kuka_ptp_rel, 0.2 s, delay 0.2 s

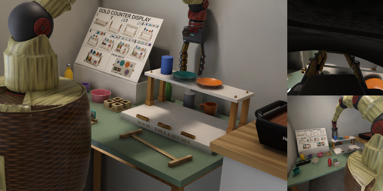R joints 18 50 17 52 0 61 -12, 771 -240 148, -1 0 -100, -10 -100 0, 66. Torso joints 263. Base. Camera -961 -854 635, 85 41 -32, 45 -89 5

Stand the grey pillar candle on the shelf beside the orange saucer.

PTP_REL {A1 -0.04, A2 0.88, A3 0.19, A4 -0.37, A5 0.00, A6 -0.70, A7 0.04}
